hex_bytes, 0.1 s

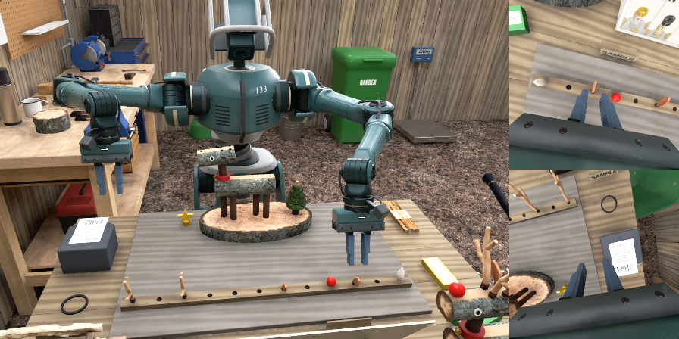R -351 492 848, 2 98 -21, -99 0 -12, 30. L 247 609 730, 3 94 -35, -99 -1 -12, 23. Base. Camera 1556, 0 46 89, 100 -1 0

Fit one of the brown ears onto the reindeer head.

800800800800800800B9B7FC80683480C800807CB6800800800
